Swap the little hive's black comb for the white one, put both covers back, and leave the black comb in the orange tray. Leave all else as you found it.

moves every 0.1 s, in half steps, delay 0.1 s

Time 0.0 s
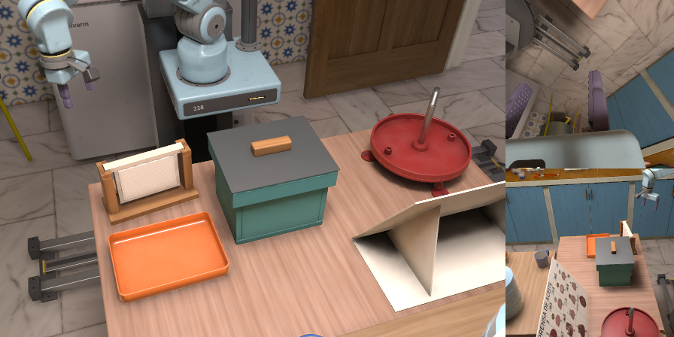C542 R409665481505600492466494406072e437583554

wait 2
R504500502 B500499500
R506500502 B500497500
R508500501 B500496500
R510500502 B500495500
R514500503 B500494500
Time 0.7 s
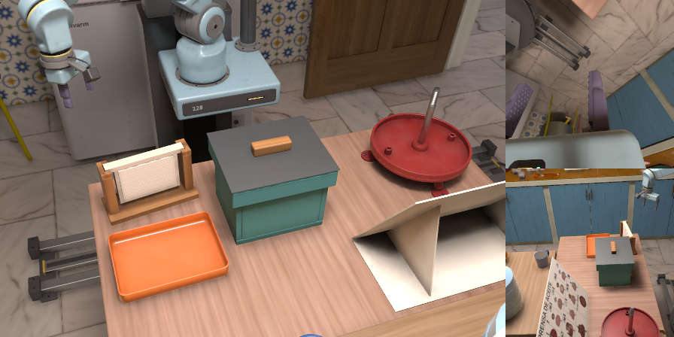C542 R409665481505600491466494406072e437582554

R515500506 B500492500
R515500506 B500491500
R517500505 B500490500
R522500505 B500489500
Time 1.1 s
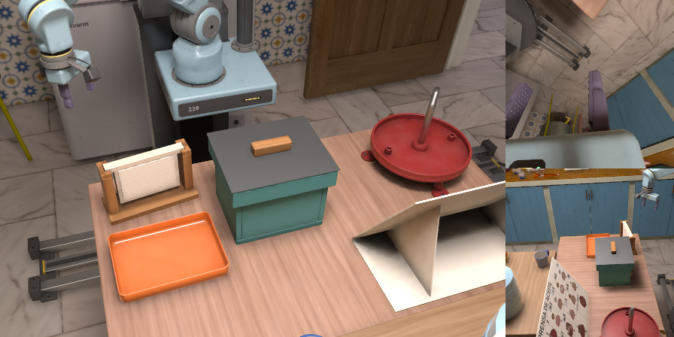C542 R409665481504600492466494406072e436581555

R525500508 B500488500
R525500508 B500487500
R527500509 B500487500
R527500509 B500486500
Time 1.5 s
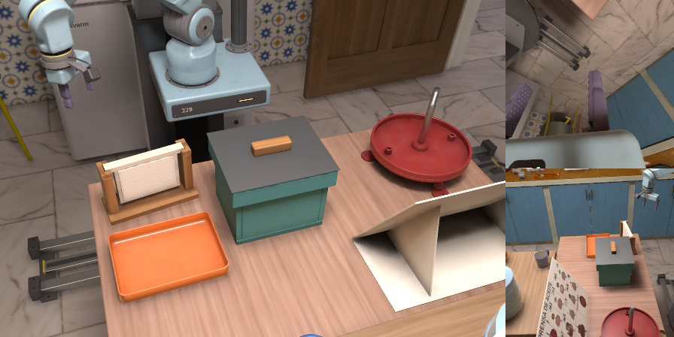C542 R409665481504600491466493406072e434580555

R529500509 B500485500
R531500508 B500484500
R531500508 B500484500
R531500508 B500484500
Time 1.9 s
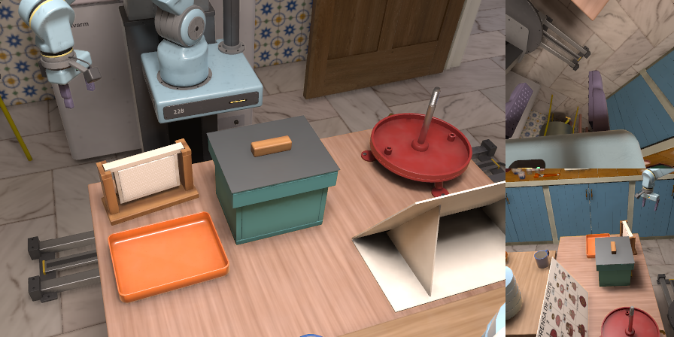C542 R409665481504600491466493406072e431578555

R533500509 B500483500
R532500511 B500483500
R532500511 B500483500
R533498509 B500483500
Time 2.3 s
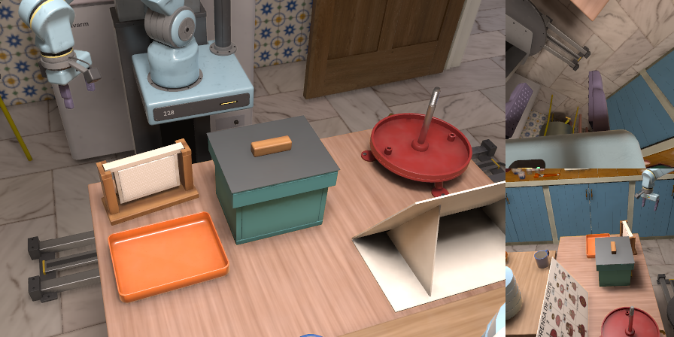C542 R409665481505600491466494406072e427576555

R533500509 B500483500
R532502511 B500483500
R532500511 B500484500
R529498508 B500484500
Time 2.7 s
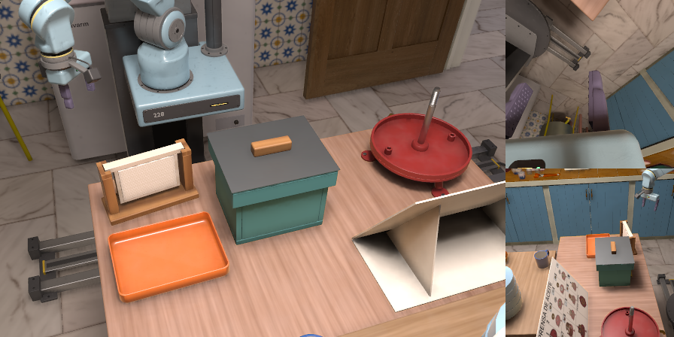C542 R409665481504600491466493406072e424574555

R529500508 B500485500
R527500509 B500485500
R529500509 B500486500
R525500508 B500487500
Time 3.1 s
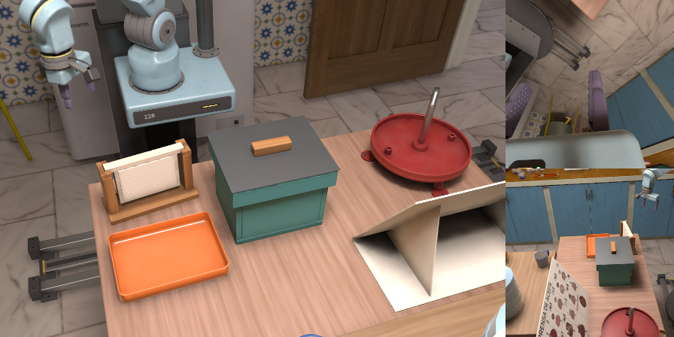C542 R409665481504600491466493406072e421573555

R526500506 B500488500
R524500505 B500488500
R519500506 B500489500
R517500507 B500490500
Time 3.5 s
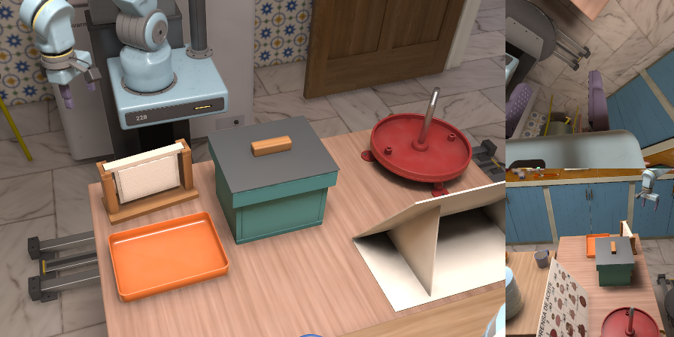C542 R409665481504600491466493406072e418572555

R515500506 B500492500
R516500504 B500493500
R512500503 B500494500
R509500504 B500495500
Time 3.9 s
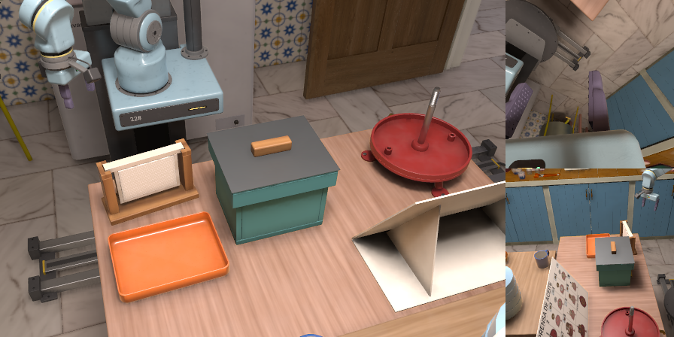C542 R409665481504600491466493406072e416572555

R506500502 B500497500
R504500502 B500498501
R502500501
hold
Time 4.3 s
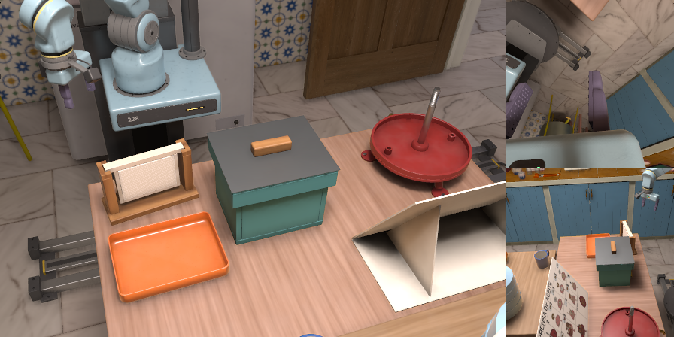C542 R409665481504600491466493406072e415572555

hold
R517498494501496498470
R538498487500494494500
R562498480500490489500
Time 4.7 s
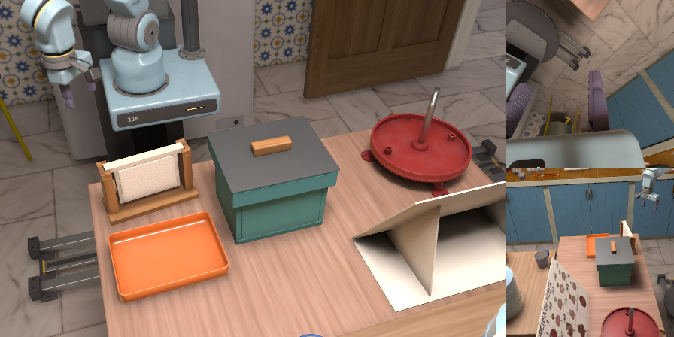C542 R411665481505600492467494406069e415572555

R580496474501486487500
R595494469502482486500
R602494468502480484500
R602494468500482483500
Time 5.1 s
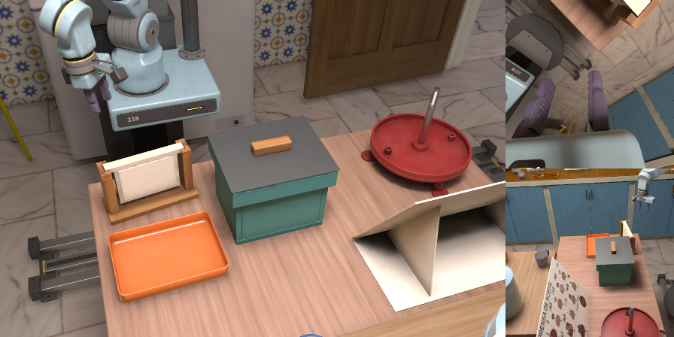C542 R427664476515599494476497403042e416573550

R604494467500482483500
R602494468500482485500
R602494468500482483500e503522451
R601494470500482483500e502524447
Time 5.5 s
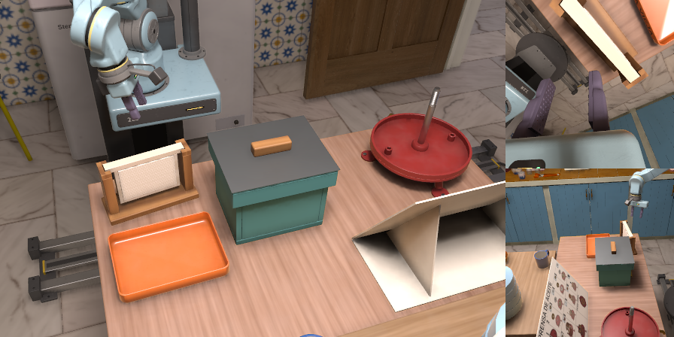C542 R450663469527596497490500401042e418576541

R599492469500482483500
R603492469500480483500
R602494468502480484500
R602494468502482484500
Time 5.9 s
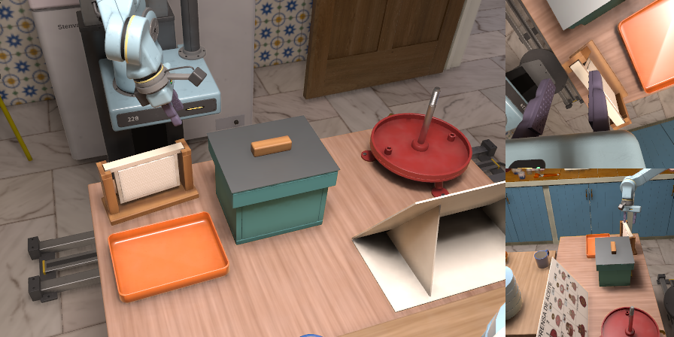C542 R472661462539592503504502400042e420582529

R602494468500482483500
R603494469500482483500
R599496469500482485500
R594496471500484485500e533554444
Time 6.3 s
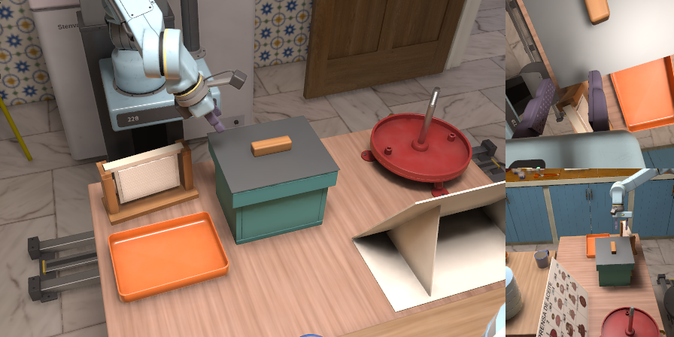C542 R494660456548587511518502402042e427591516

R579496476501486487500
R557498482500490489500
R541498489499492491500
R520498493
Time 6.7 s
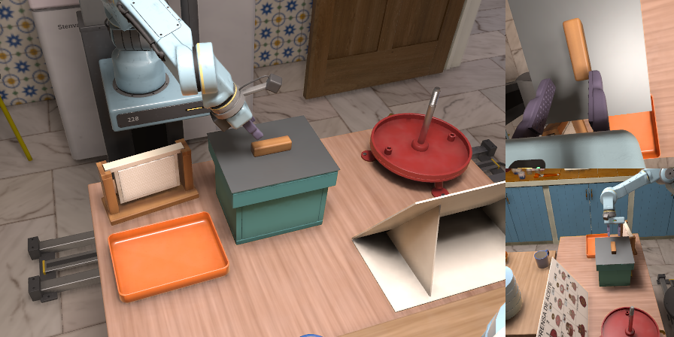C542 R512659451555582517529501404042e434602506

hold
hold
hold
R509512506
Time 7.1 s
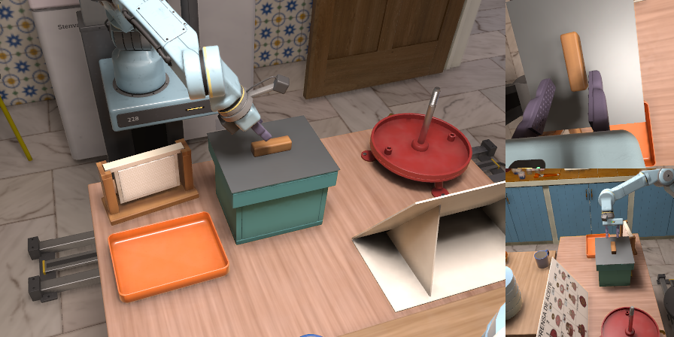C542 R514659450556581518531500405042e436603505

R518522514
R523534518
R523540518
R518542514
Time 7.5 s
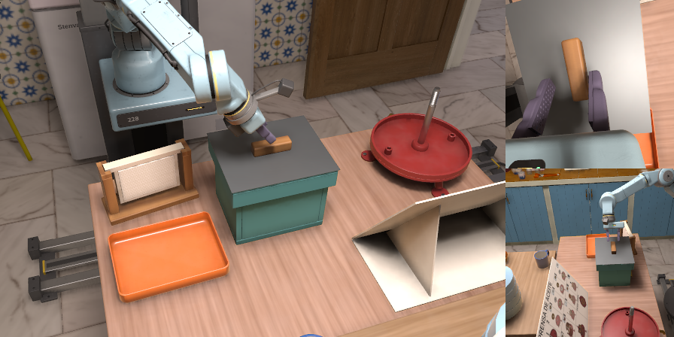C542 R517663452556581518530500405042e437604505

R509538510
R501528507
R498516506
R498508504
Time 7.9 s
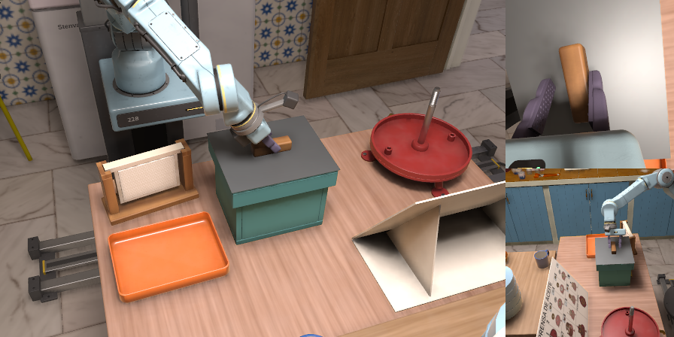C542 R520671455556581518530500405042e438605504

hold
hold
R500500500500500500460
R500500500500500500460
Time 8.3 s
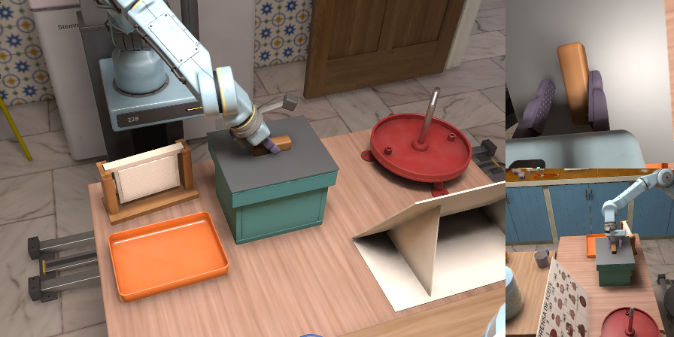C542 R520672455556581518530500405042e438605503

R500500500500500500460
hold
hold
hold
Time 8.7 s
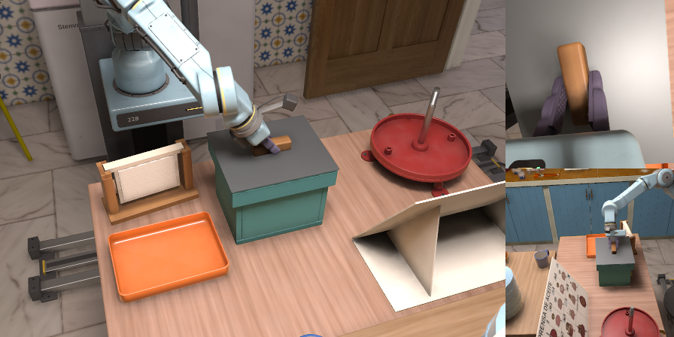C542 R520672455556581518530500405025e438605503

hold
hold
R500482500
R500466500
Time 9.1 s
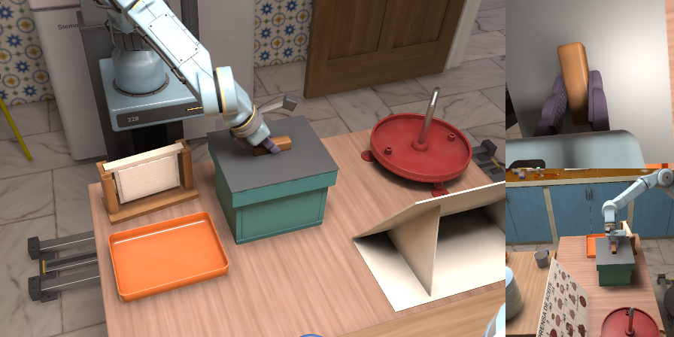C542 R520672455556581518530500405024e438605504

R500456500500502500500
R499458497500508500500
R499464493500518500500
R497466486500526500500
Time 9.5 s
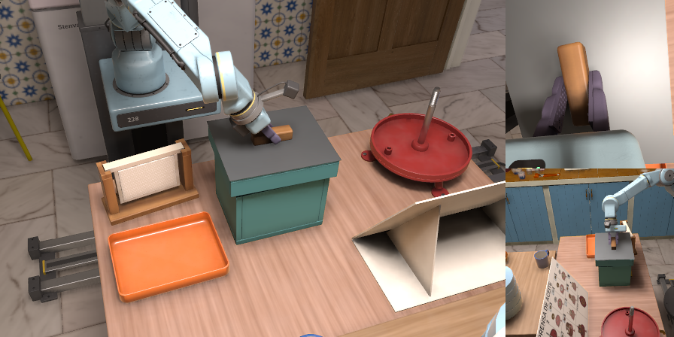C542 R520663454557581514524500403024e438601507

R493470474500532500500e497484514
R492472462501534498500e498490510
R489474452501536498500e505492509
R489478448500536500500
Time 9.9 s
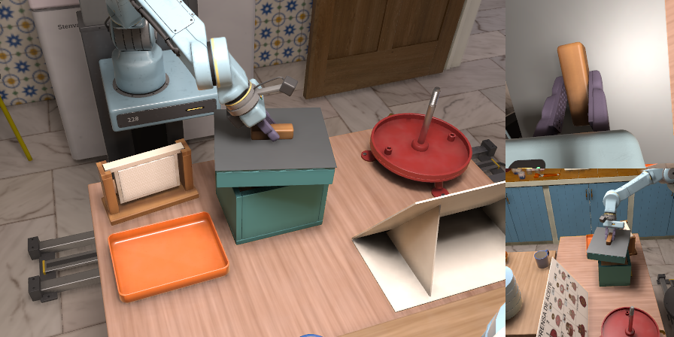C542 R518658448559581501502500400024e438598510

R487484447500536500500
R484486444500538500500
R484488444500536500500
R485490440500536500500
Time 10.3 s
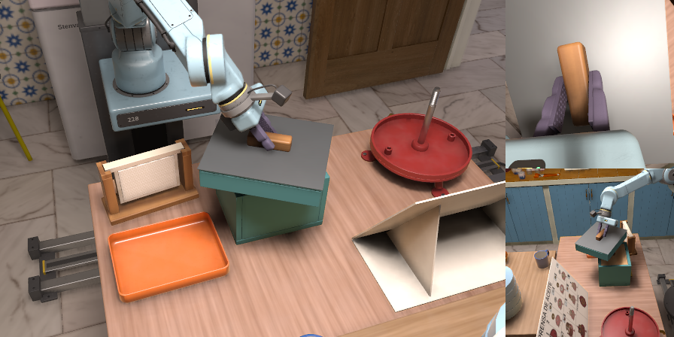C542 R516655436556581484474500403024e441598511

R484492438501536498500
R484492439500536500500
R484492439500536500500
R489496442500536500500
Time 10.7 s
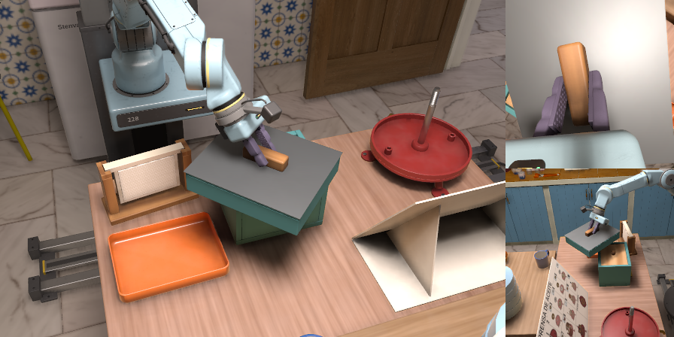C542 R512654421549581468445500416024e448602508

R488498439500536500500
R491502442500536500500
R493506443498536499500
R496512446498536499500
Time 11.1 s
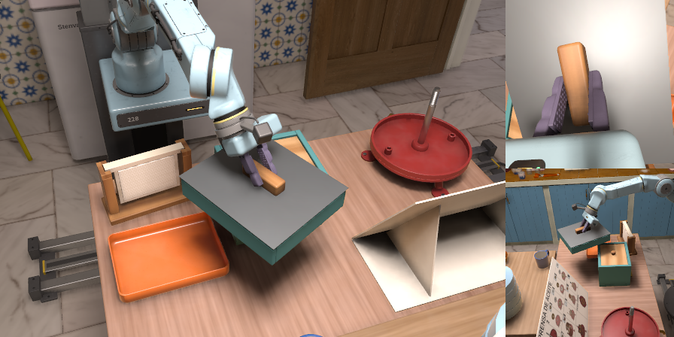C542 R511654409540581457427500432024e454608506

R503522451500536500500
R513534458500536500500
R528554473500532500500
R538572485500528500500
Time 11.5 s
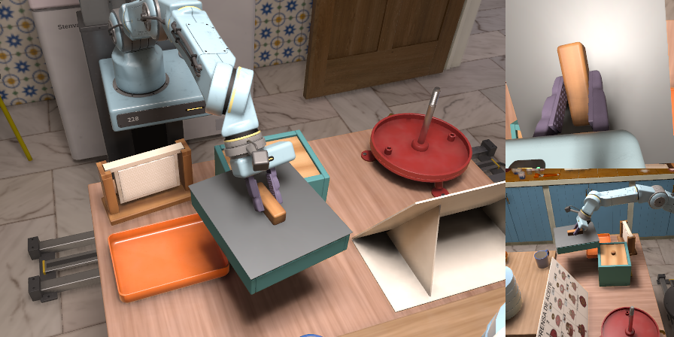C542 R512660400527581448411500455024e463620501

R542582498500520500500
R540582508500512500500e550536510
R533586514500508500500e555530518
R531596515500506500500e556538521
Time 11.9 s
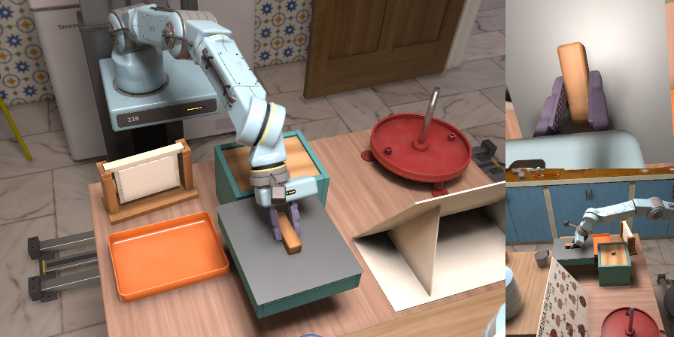C542 R522681400519581445405500468024e477633501

R521596513e544538514
R513592510500502500500e531538508
R506570507e519530501
R503552503
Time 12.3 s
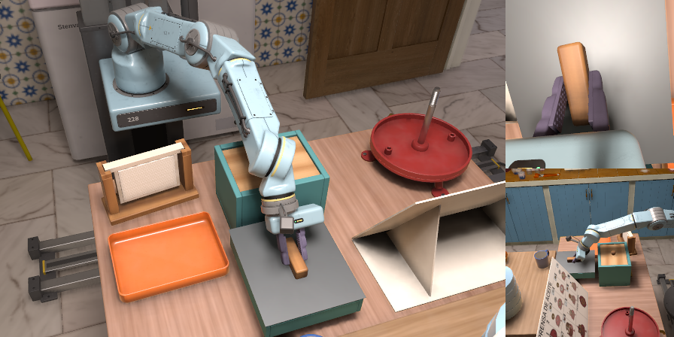C542 R526700402517581444405500470024e485642503

R499530502
R497520501
R499510502
hold
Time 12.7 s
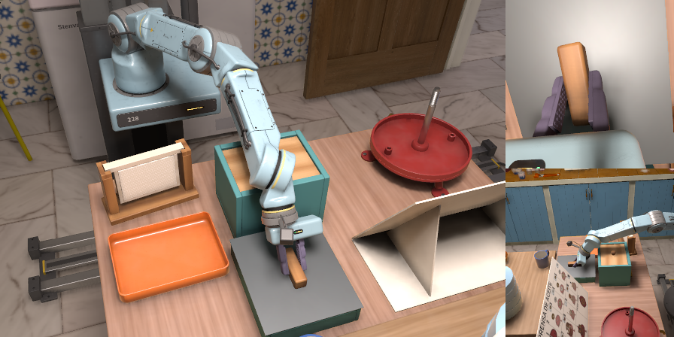C542 R526704402517581443405499470025e485644503

hold
R500498500500500500500
hold
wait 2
R500500500500500500515
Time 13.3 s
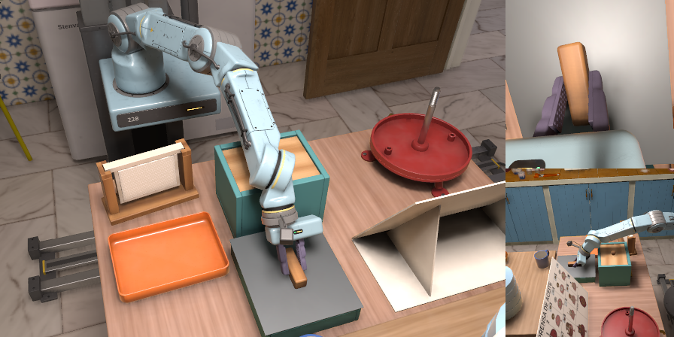C542 R526704402517581443405500470024e485643503

hold
hold
hold
R500500500
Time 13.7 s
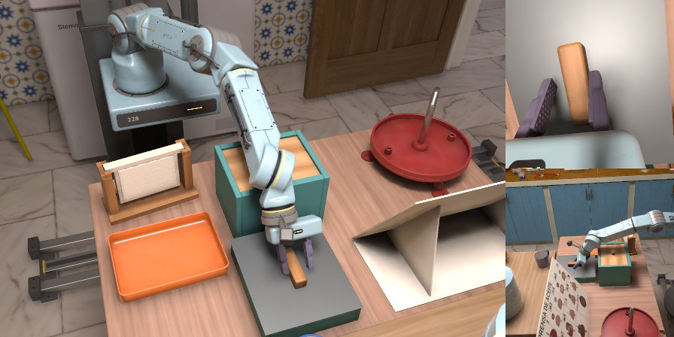C542 R526704402517580443405500470040e485643503

R498490499
R496476498502500501500e498492504
R497462503502492501500e496478505
R500454506500482500500
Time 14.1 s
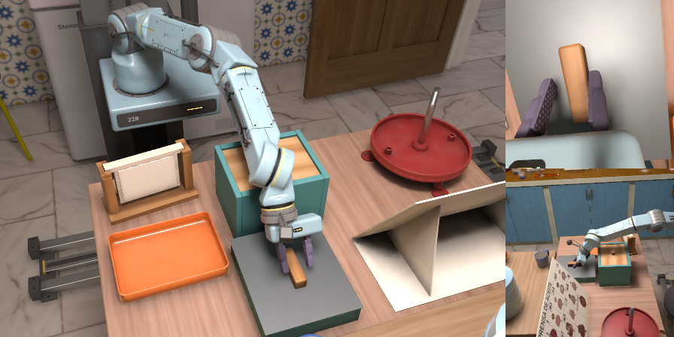C542 R525702402517581444405499470040e485643503

R498448514500474500500
R497446524502470501500
R496448537502466501500
R495452545502466501500
